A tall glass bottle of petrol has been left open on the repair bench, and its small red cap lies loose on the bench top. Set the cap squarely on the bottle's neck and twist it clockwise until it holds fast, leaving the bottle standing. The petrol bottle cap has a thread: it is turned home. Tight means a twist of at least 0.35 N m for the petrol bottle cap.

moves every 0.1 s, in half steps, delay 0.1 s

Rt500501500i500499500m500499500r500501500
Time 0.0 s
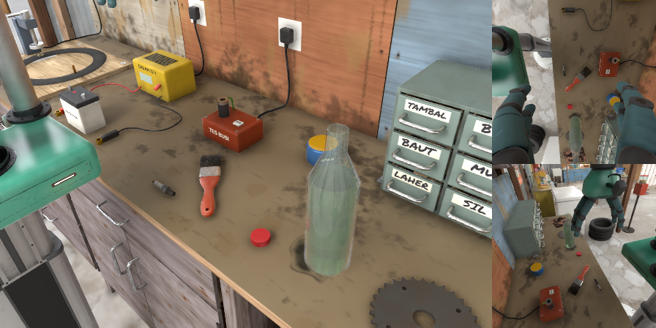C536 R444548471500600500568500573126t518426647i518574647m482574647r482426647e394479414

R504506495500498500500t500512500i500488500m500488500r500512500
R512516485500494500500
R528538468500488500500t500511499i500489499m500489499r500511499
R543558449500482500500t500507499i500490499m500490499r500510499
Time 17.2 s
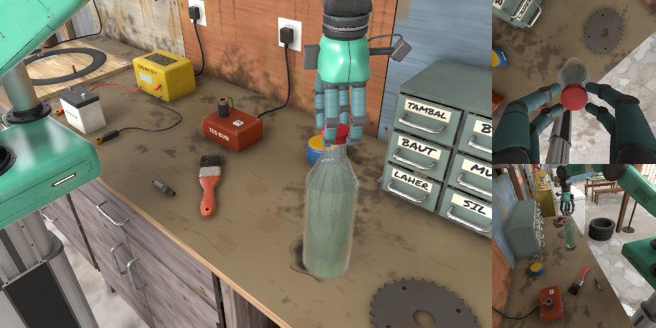C536 R531585387499600500501500400031t519475645i518523645m482523645r482478645e456516390

Rt500502501i500503501m500498501r500502501
Rm500496500r500504500
Rt500505500m500495500r500504500
Rt500504500m500496500r500504500
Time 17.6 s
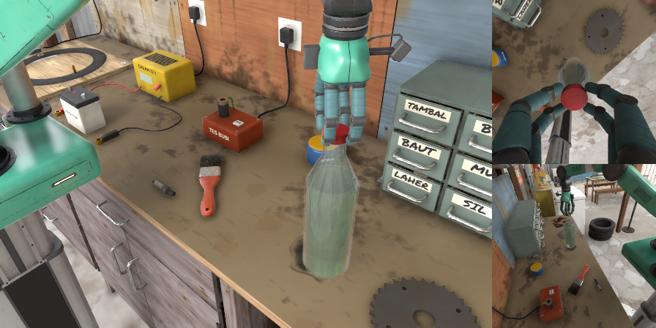C536 R531585387499600500501500400031t519477646i518525646m482522646r482479646e456516390

Rt500504500m500501500
Rt500504499i500493499m500493498r500506498
Rt500514495i500478493m500477491r500520492
Rt500523489i500466484m500464482r500532483
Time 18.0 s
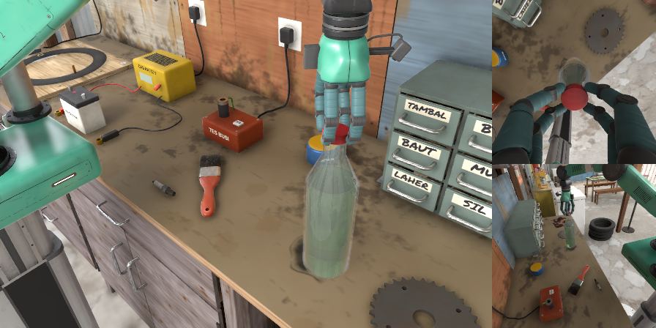C536 R531585387499600500501500400026t519480646i518522646m482521646r482481646e456516390

Rt500525487i500466482m500462479r500535480
Rt499518491i500476489m500472486r500527487
Rt499516493i500479491m500475488r500524489
hold
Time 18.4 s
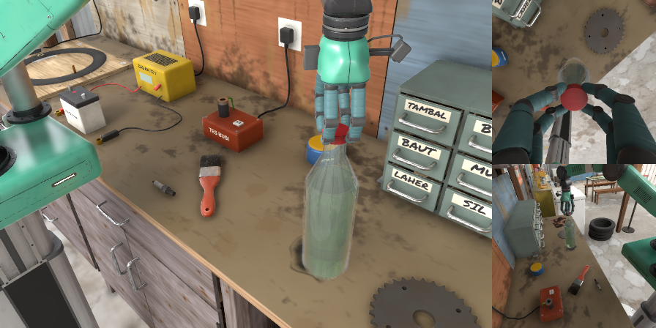C536 R531585387499600500501500400021t520482645i518519645m482518646r482483645e456516390

hold
hold
R500508500
R500518500
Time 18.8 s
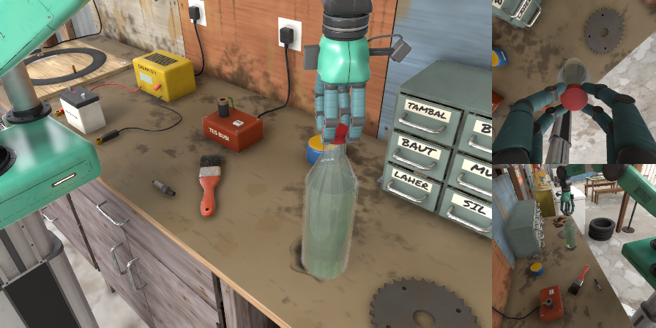C536 R531585387499600500501500400021t519482645i518519645m482518646r482482645e456516390

R500528500t499517492i500477490m500473487r500526488
R504538500500504500500t499520491i500474488m500470485r500529486
R506542499500514500500t499522490i500469485m500467483r500532484
R506546499501524502500t499523489i500468484m500466482r500533482
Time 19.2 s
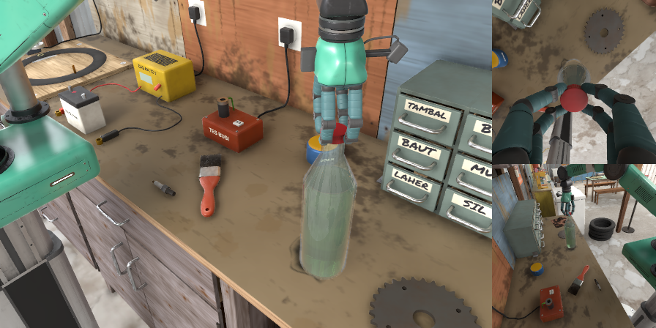C536 R531586387501600500500500400020t519482645i518519644m482518645r482483644e456516390

R506548499502534504500r500533483
R508548498502538504500
R508546498500540504500
R507546496500540504500
